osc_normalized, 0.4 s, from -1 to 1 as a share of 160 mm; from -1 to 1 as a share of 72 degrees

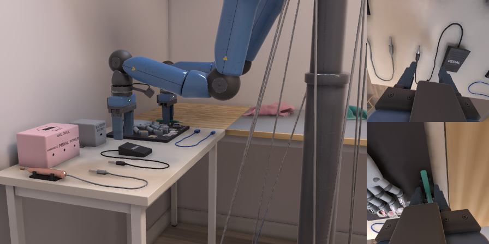R 552 -221 32, 0 0 -100, 10 -99 0, 32. L 446 272 93, 0 0 -100, 12 -99 0, 60. Base. Camera -258 1288 387, 43 -88 -21, -90 -44 0

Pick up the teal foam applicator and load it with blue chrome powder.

[0.000, 0.000, 0.000, 0.000, 0.000, 0.000, 1.00, 0.000, 0.000, 0.000, 0.000, 0.000, 0.000, -0.28, 0.000, 0.000, 0.000]
